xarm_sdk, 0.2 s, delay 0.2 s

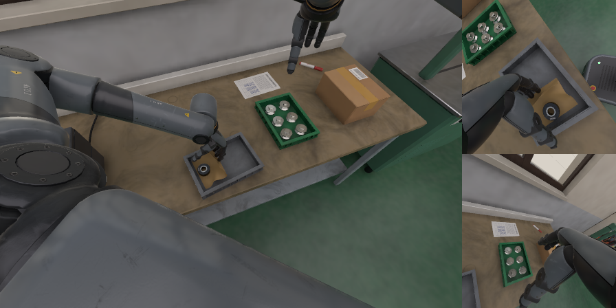R 584 64 1265, 0 0 -100, 100 0 0, 96, tips 17 -13 122, 29 106 123, 6 107 125, -18 107 121. L 401 251 927, -43 34 -83, -66 50 55, 90, tips 17 6 124, 28 -100 124, 6 -100 125, -17 -100 121. Camera 112 28 1545, 47 21 -86, 41 -91 0
right.set_servo_cartesian([583.5, 64.3, 1265.3, -179.9, 0.0, 90.1])
right.set_gripper_position(850)
right.move_thumb(16.8, -12.7, 121.9)
right.move_index(29.1, 106.0, 123.5)
right.move_middle(5.6, 107.0, 124.6)
right.move_ring(-18.0, 106.8, 121.1)
left.set_servo_cartesian([400.8, 250.6, 926.7, 146.5, 0.6, -127.5])
left.set_gripper_position(793)
left.move_thumb(16.9, 6.1, 123.9)
left.move_index(28.5, -100.2, 124.4)
left.move_middle(5.6, -99.9, 124.6)
left.move_ring(-17.4, -99.9, 121.0)

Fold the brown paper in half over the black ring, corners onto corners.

right.set_servo_cartesian([583.5, 64.4, 1265.3, -180.0, 0.0, 90.1])
right.move_index(29.1, 105.9, 123.5)
left.set_servo_cartesian([368.5, 272.9, 904.7, 148.0, 0.4, -127.5])
left.set_gripper_position(791)
left.move_thumb(17.0, 6.2, 124.1)
left.move_index(28.7, -100.4, 124.5)
left.move_middle(5.6, -99.3, 124.5)
left.move_ring(-17.0, -100.1, 120.9)
